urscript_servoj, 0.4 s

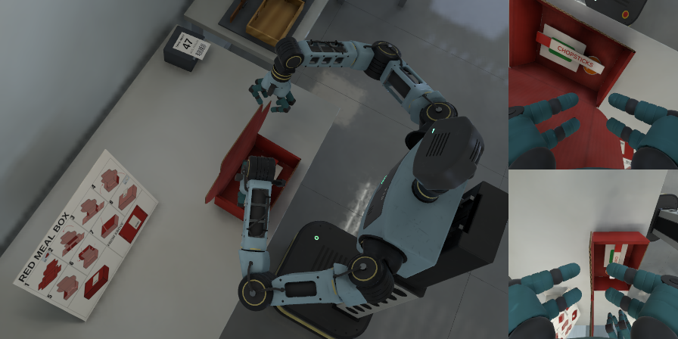R joints 66 41 -57 92 82 -95 -133, 521 -161 234, 2 26 -97, -100 4 -1, 29, tips 19 -22 109, 19 23 109, -19 23 109, -19 -23 109. L joints 54 32 -58 110 60 -101 -3, 453 91 184, 12 -8 -99, -38 92 -12, 33, tips 19 25 110, 19 -25 110, -19 -25 110, -19 25 110. Torso joints 741. Base. Camera 327 604 1594, 9 -38 -92, -87 -47 11
servoj([1.1522, 0.7207, -1.0032, 1.6036, 1.4318, -1.6509, -2.3209]) # right
rq_move(189) # right
set_thumb([0.019, -0.022, 0.109]) # right
set_index([0.019, 0.023, 0.109]) # right
set_middle([-0.019, 0.023, 0.109]) # right
set_ring([-0.019, -0.023, 0.109]) # right
servoj([0.9468, 0.5671, -1.0204, 1.9241, 1.0459, -1.7695, -0.0526]) # left
rq_move(179) # left
set_thumb([0.019, 0.025, 0.110]) # left
set_index([0.019, -0.025, 0.110]) # left
set_middle([-0.019, -0.025, 0.110]) # left
set_ring([-0.019, 0.025, 0.110]) # left
set_torso([0.741])
set_base([0.000, 0.000, 0.0000])

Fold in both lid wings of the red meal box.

servoj([1.1520, 0.7213, -1.0033, 1.6046, 1.4311, -1.6505, -2.3210]) # right
set_thumb([0.019, -0.022, 0.108]) # right
servoj([1.0215, 0.7061, -0.9763, 1.9301, 1.2048, -1.6993, -0.7627]) # left
rq_move(178) # left
set_thumb([0.019, 0.025, 0.109]) # left
set_index([0.019, -0.026, 0.110]) # left
set_middle([-0.019, -0.025, 0.109]) # left
